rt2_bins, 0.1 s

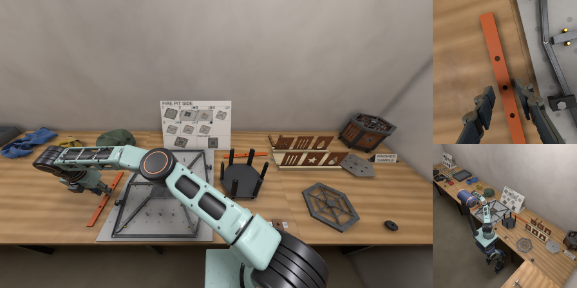R 336 654 896, 15 7 -99, 0 -100 -7, 38. Base. Camera 4 135 1512, 73 0 -69, 0 -100 0

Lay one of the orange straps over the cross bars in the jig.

0 128 128 124 128 128 128 185 128 128 128
